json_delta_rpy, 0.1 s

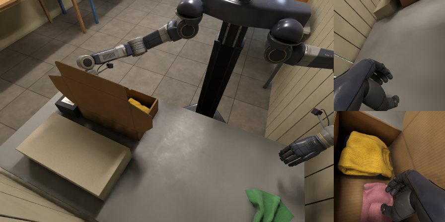R 476 -490 850, -5 -7 -100, 58 81 -9, 28, tips 15 25 124, 21 68 125, 4 68 125, -12 69 122, -28 71 109. L 410 406 908, 0 0 -100, -64 76 0, 40, tips 15 -19 124, 21 -74 125, 4 -74 125, -12 -75 122, -28 -77 110. Base. Camera 918 31 1642, -55 -21 -81, -40 91 4

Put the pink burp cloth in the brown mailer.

{"right": {"position": {"x": 2.1, "y": 0.0, "z": -5.8}, "rotation": {"roll": -0.3, "pitch": 0.2, "yaw": 2.4}}}
